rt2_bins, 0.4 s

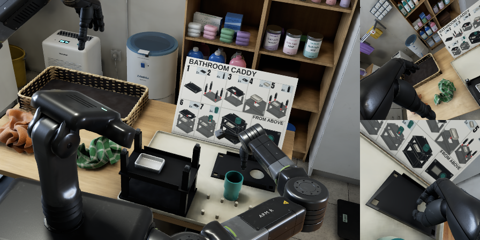R 639 -304 68, 0 0 -100, 100 -6 0, 5, tips 15 32 124, 16 62 125, 7 43 72, -10 40 62, -21 40 57. L 489 152 524, 0 0 -100, -100 0 0, 96, tips 15 12 123, 21 -106 124, 4 -106 125, -13 -107 122, -28 -104 102. Base. Camera -421 -273 996, 79 15 -59, 23 -97 6

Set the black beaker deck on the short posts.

0 146 129 118 128 128 128 242 128 128 128 128 128 128 128 128 128 128 128 130 128 128 129 129 129 128 128 128 128 0 128 128 128 128 128 128 128 128 128 128 128 128 128 128 128 128 128 128
